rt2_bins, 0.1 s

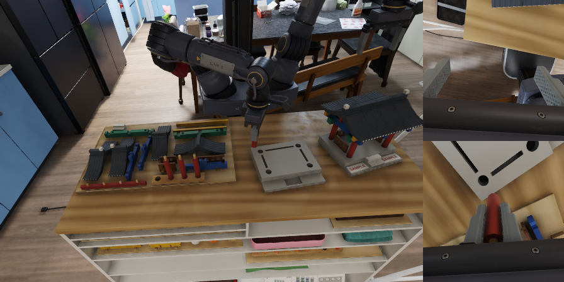R 494 -88 117, 0 -1 -100, 86 -51 1, 17. L 340 372 287, 0 0 -100, 0 -100 0, 110. Base. Camera 1066 -274 650, -73 5 -68, 14 99 -8

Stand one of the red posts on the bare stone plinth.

0 128 132 124 128 128 128 254 128 128 128 128 128 128 0 128 128 128
